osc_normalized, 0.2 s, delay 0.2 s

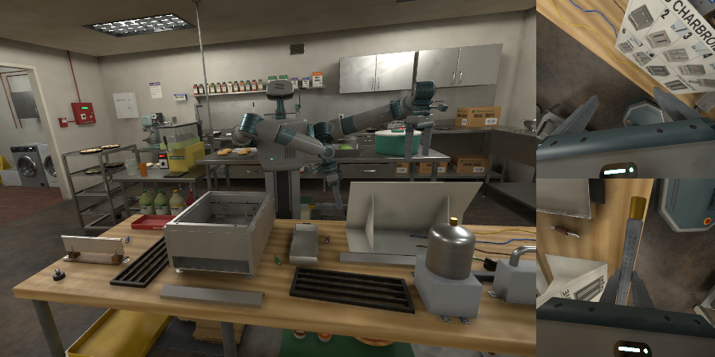R 511 238 90, 5 24 -97, -98 19 -1, 26. L 545 548 312, 0 0 -100, 57 -82 0, 128. Base. Camera 1632 -57 553, -96 -2 -27, -1 100 -6

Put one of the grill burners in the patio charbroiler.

[0.000, 0.000, 0.000, 0.000, 0.000, 0.000, 0.76, 0.000, 0.000, 0.000, 0.000, 0.000, 0.000, -1.00, 0.000, 0.000, 0.000]
